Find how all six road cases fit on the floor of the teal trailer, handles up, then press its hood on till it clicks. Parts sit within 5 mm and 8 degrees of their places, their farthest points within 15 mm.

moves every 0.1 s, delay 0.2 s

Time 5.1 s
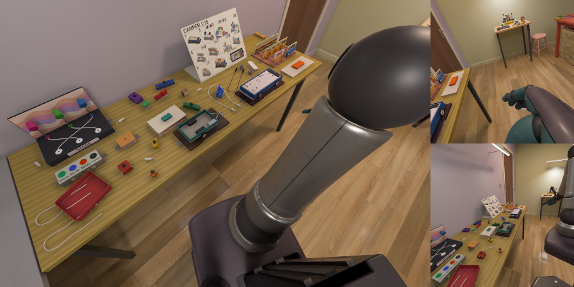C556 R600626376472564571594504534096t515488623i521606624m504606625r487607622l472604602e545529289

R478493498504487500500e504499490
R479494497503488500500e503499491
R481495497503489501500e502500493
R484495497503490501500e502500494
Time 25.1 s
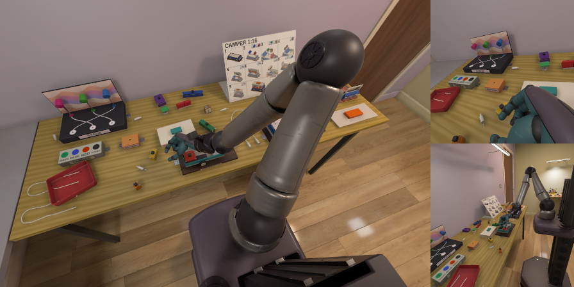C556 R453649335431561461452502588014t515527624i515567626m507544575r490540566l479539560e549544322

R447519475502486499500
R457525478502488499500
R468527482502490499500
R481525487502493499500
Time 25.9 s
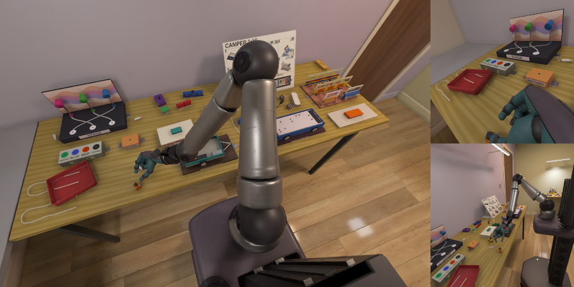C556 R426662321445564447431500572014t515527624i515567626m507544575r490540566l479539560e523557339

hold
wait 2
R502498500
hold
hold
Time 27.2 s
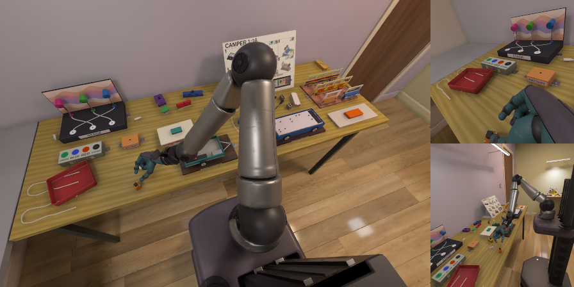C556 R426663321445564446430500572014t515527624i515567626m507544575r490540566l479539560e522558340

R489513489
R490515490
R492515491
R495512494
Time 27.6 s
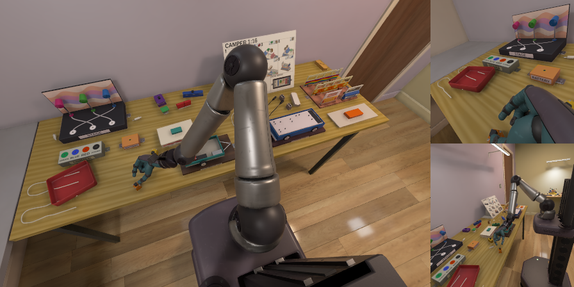C556 R423666319445564446430500571014t515527624i515567626m507544575r490540566l479539560e517560341

R498509495
R499505498
hold
hold
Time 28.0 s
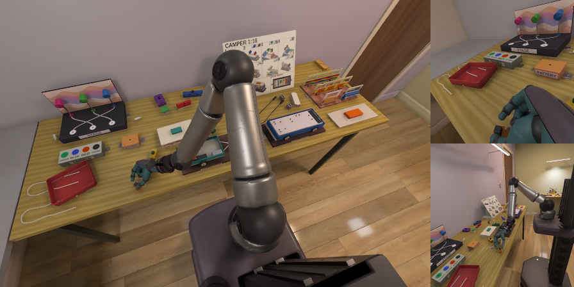C556 R421671317445564446430500572014t515527624i515567626m507544575r490540566l479539560e511564343

Rt500506500i501493500
hold
Rt500505500i501493500
Rt500505500i501493500
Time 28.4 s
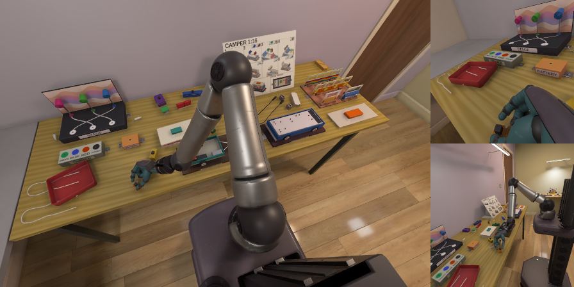C556 R421671316445564446430500572012t515528624i515566626m507544575r490540566l479539560e510565343

Rt500504500i500493500
Rt500502500
Rt500504498i501494497m500500499
Rt501509497i502490496m500500497r500500498l500501498
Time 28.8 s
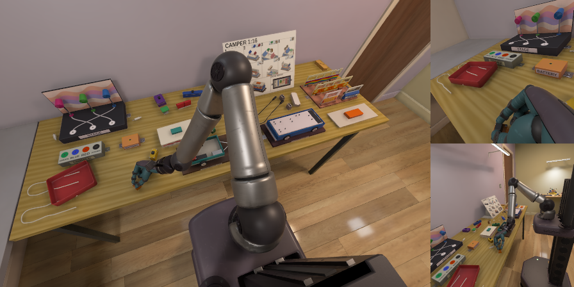C556 R421671316445564446430500572002t515534625i516558627m507544575r490540566l479539560e510565343

Rt501514495i502488495r500500497l501500497
Rt501513496i502489496m500500497r500500497l501501497
Rm500500497r500500497l501501497
Ri502488496m500500497r500500497
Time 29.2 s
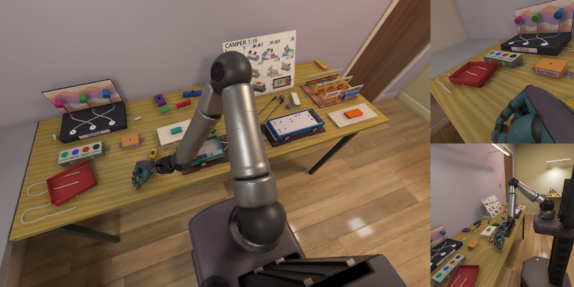C556 R421671316445564446430500572001t515534624i516556626m507544572r490540564l479539558e510565343

Rm500500497r500500497l500500498
hold
R501498499m500500497r500501497l500500498
R501493499
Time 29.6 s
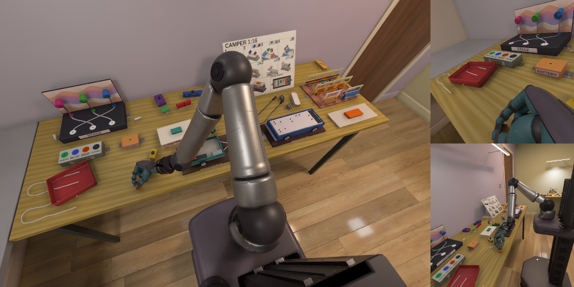C556 R421671316445564446430500572001t515534624i516556626m507544568r490540560l479540555e510565343

R502485499m500500497r500501498l500501498e504485490
R502474500500501500500e509475483
R505464501500502500500m500501498r499501499e515467477
R514457504500505500500e526460471
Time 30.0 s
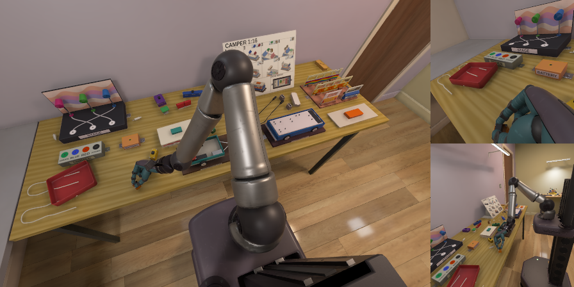C556 R421669316445564446430500572001t515534624i516556626m507544565r490541558l479541552e511563342

R526454509500508500500e537458465
R540460515500510499500m500500499r500501499l500501499
R550469519500510499500
R557479522499510499500
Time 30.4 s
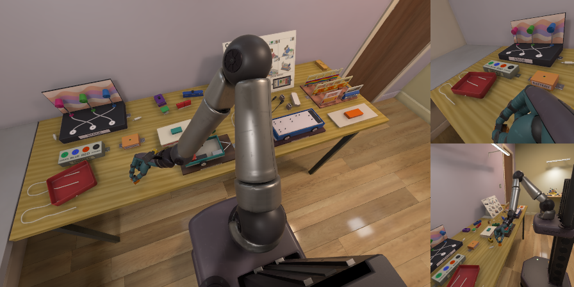C556 R425656318443564449434500575001t515534624i516556626m507545563r490542557l478541552e519550332

R560486524499510500500
R561492525499511500500
R562496524500511499500
R562498524500510499500
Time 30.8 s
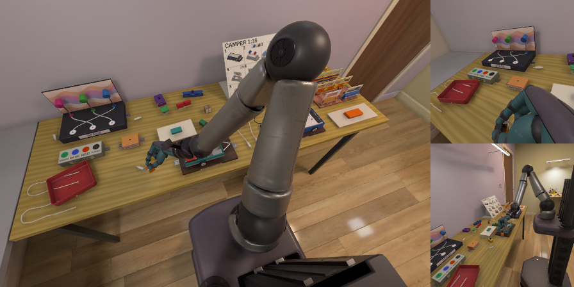C556 R443647326437565457444501583001t515534624i516556626m507545563r490543556l478542551e537540321

R562500524499510499500e535495472
R561501525499510500500
R561502524499511499500
R559504523499510499500
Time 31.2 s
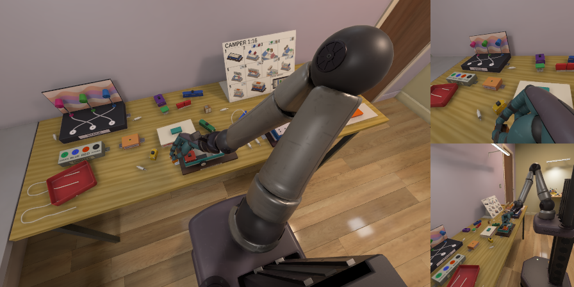C556 R464646336433565465456502590001t515534624i516556626m507545563r490543556l478542551e552538311

R557506522499510499500
R549510519500509500500t503512497
R539513516500507500500
R524515509500505500500
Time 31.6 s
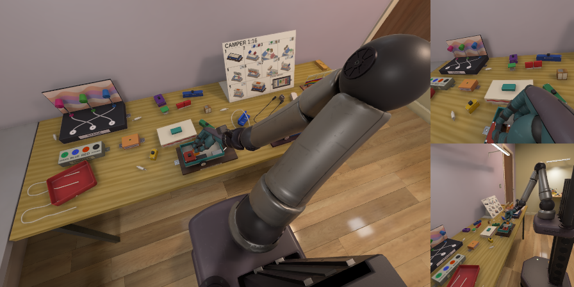C556 R484647345429565473467504594001t515534624i516556626m507545563r490543556l478542551e560537303

R512515505
R504510501500501499500
R501505500
hold
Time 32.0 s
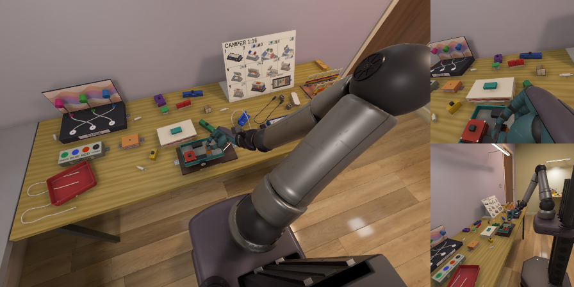C556 R494652349427565478474504597001t516534625i516556626m507545563r490543556l478542551e565541305

hold
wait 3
R499500498
hold
Rt501512496
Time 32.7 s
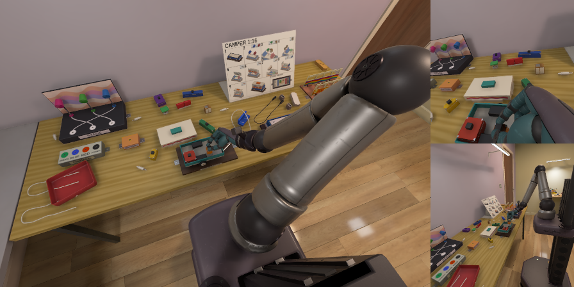C556 R495654349428566478474504597001t516534625i516556626m507545563r490543556l478542551e566542306

hold
hold
R500500500501499501500
R500502500502496502500e510508504
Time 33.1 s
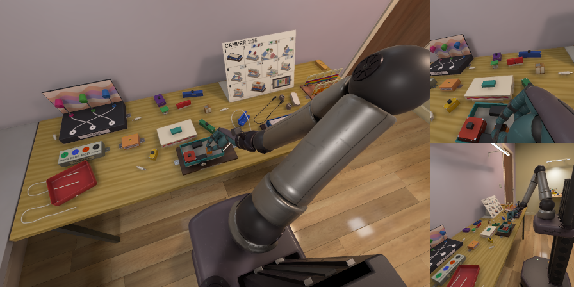C556 R494654349428566478474504597001t516534624i516556626m507545563r490543556l478542551e566542306

R501503500503495502500
R501504500
R501504500
R500505499
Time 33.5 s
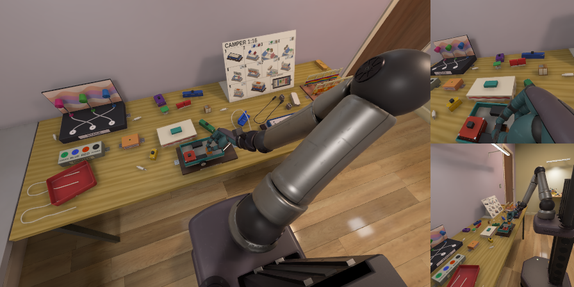C556 R494654349428565477470501595001t516535624i516556626m507545563r490543556l478542551e569544307

R500505499
R500506499
R500506499
R500506499
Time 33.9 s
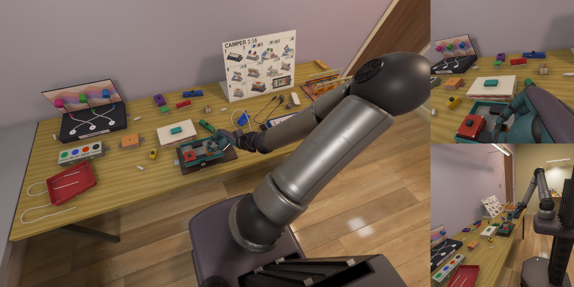C556 R495656349428565476470501595001t516535624i516556626m507545563r490543556l478542551e570546309

R500505499
R500505499
R500505498
R501505498
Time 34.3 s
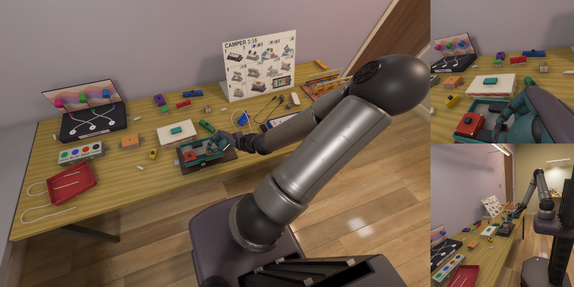C556 R495658349428565476470501595001t516535624i516556626m507545563r490543556l478542551e572548311

R501505498
R500505499
R500506499
R500506499
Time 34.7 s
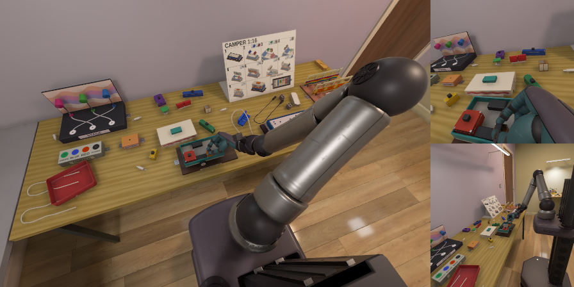C556 R495660349428565476470501595001t516535624i516556626m507545563r490543556l478542551e573550312

R500505499
hold
hold
hold
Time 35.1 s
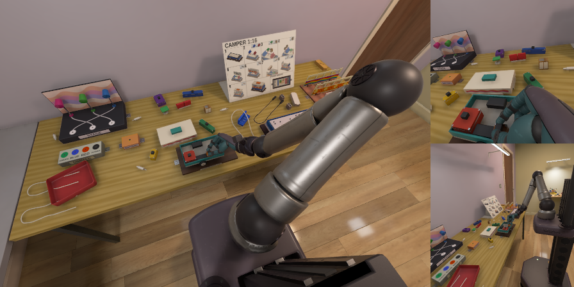C556 R495662348428565476470501595001t516535624i516556626m507545563r490543556l478542551e575552314

Rt500509498i501491497
Rt500503499i500497499
Rt500499500i500501500
Rt500497500i500503500
Rt501495500i500505500
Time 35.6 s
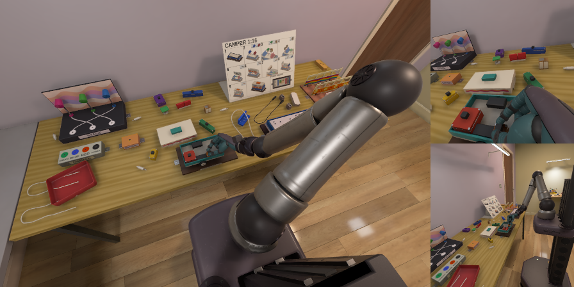C556 R495662349428565476470501595002t515534625i516557626m507545563r490543556l478542551e575552314

Rt500495499i499507499m500498503r500500503l501498502
Rt500499500i499505500m500499503r500499504l500499503
Ri499502500m500499507r500498507l501498505
Rl500499503
